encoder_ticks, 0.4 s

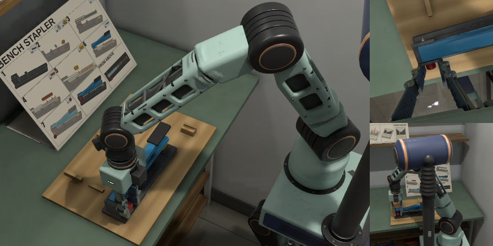R joints -52 26 -16 109 10 47 30, 389 290 918, 0 0 -100, 2 -100 0, 30. Torso joints 329. Camera -35 766 1909, 33 -58 -74, -87 -49 0
1454,2343,1863,3283,2158,2580,2388,30,329

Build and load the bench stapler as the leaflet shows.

1440,2309,1858,3289,2144,2606,2406,56,329
